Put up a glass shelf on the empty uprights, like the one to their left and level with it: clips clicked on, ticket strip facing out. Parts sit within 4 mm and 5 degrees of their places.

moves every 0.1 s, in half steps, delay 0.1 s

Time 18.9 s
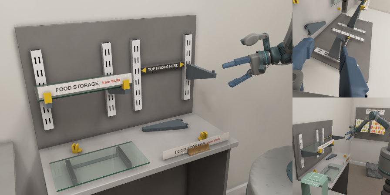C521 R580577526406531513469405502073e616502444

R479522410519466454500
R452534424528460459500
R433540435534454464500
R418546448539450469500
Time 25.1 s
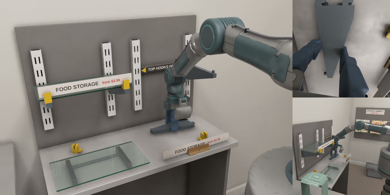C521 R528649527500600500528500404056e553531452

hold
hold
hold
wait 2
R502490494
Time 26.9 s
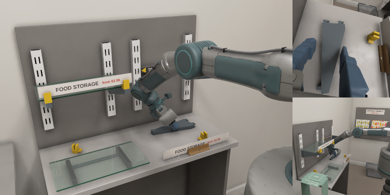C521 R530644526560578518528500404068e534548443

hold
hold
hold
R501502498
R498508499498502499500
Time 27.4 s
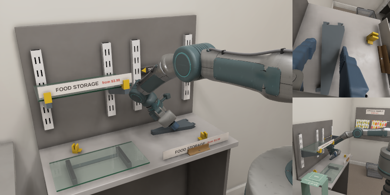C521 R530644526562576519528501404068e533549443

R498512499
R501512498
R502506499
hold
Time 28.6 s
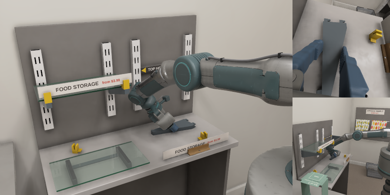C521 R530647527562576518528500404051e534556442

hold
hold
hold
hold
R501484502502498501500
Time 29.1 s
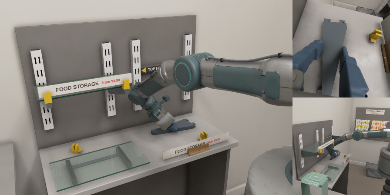C521 R530647527562576518528500404051e534556442

R500472508505498504500
R495450526516494511500
R491436537524492519500
R483424541530488529500
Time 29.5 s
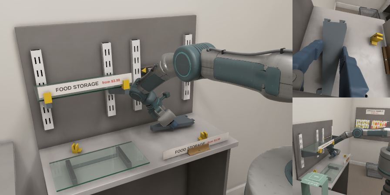C521 R529642531558577525530508405051e534548443

R476424531530484536500
R469426512527480545500
R465428491521478549500
R466434469512474553500
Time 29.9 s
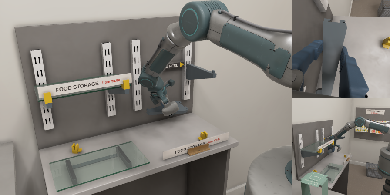C521 R522626535528583548536537415051e540512440

R468440452506468555500
R473444437502462556500
R477446430501458552500
R482442433504456551500
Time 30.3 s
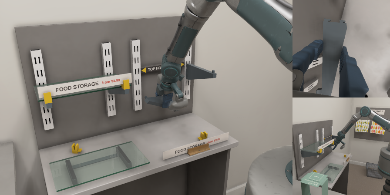C521 R516617526489584552539552424051e549494435

R486438439510454549500
R486434447519456547500
R481430453523456549500
R473432466524458550500
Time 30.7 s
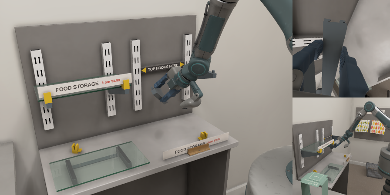C521 R513604515448569549540571442051e562482432

R468438476523458549500
R464452484522458548500
R463464488521458547500
R468476498514462541500
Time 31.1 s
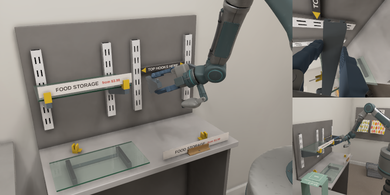C521 R506593509416540537527589464051e569485436

R474482511510470533500
R480488519506482521500
R486494522
R492496515503498503500
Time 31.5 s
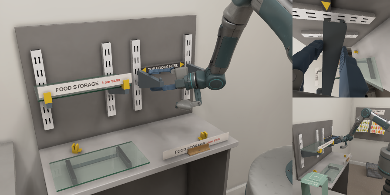C521 R500590512405520522514595473051e571498445

hold
hold
hold
hold
R501496502501502502500
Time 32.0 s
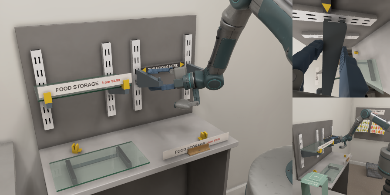C521 R500591513405520522514595474051e571499446

R500496506
R498498509
R498498509
R496498509
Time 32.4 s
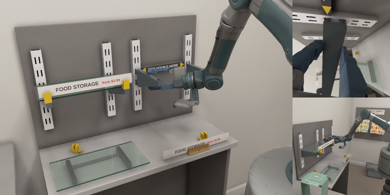C521 R499591515405520523513595473051e571501446

R496496509
R496496509
R496496507
R496494507
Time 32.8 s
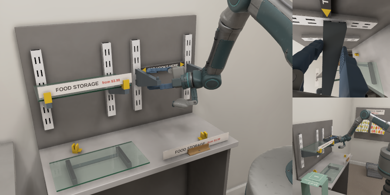C521 R498591517405520523513595473051e570502447

R496494509
R497496511
R501496498
hold
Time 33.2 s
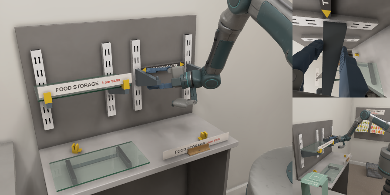C521 R498591518404520522514596474051e570503447

hold
hold
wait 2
R501500498
R503508497
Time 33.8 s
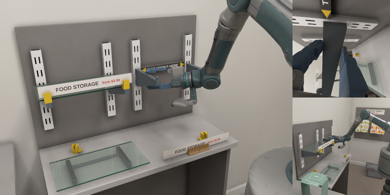C521 R498591518405520523513596474051e570502447

R503514497
R503512497
R501506498
hold
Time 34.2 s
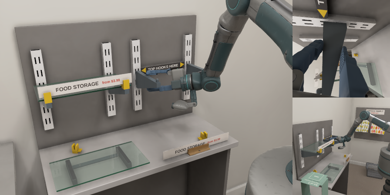C521 R498594518405520523513596473051e570504448

hold
hold
hold
R501498498498500501517
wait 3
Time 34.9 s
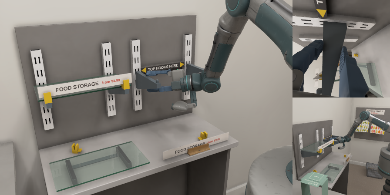C521 R498594518405519523513596474054e570505448

hold
hold
R513498494502500499500
R526498490
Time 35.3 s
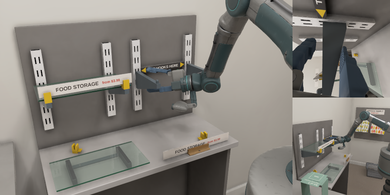C521 R498594517405519523513595473068e570505448

R546494487
R554490484500500500461
R550492473497502505500
R540498459493506510500
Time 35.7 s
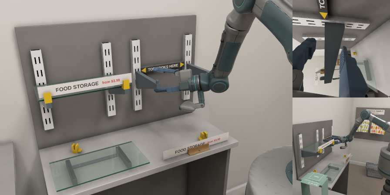C521 R508593514405519524512596473056e576502448

R533508434485512519500
R531512415481520527500
R522516405482528529500
R505516407484532527500
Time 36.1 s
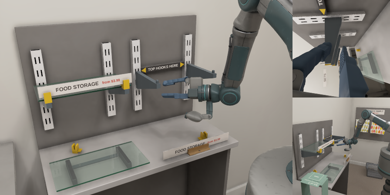C521 R513595501406508532496593463029e578501448

R477524406489536522500
R454534405494540516500
R441546405502540504500
R440552406506538491500
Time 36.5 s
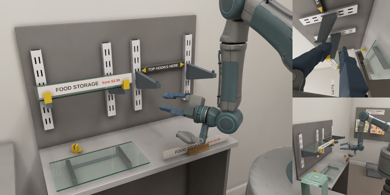C521 R508601483417499555473588461029e565506448

R444556405508532484500
R451560403508528481500
R453564405506524483500
R451564404504522487500
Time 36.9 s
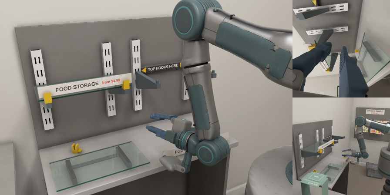C521 R497613464431504572476593472029e532518437

R447564407504520490500
R443562409508518491500
R439566415514518488500
R432568423520520483500
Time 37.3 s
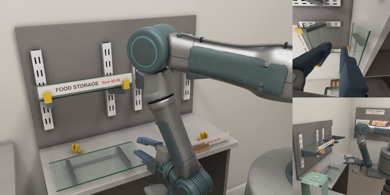C521 R486626446440505580480596479029e503531411

R428570435523520477500
R426568445521520475500
R433558464515518479500
R445544480510514483500
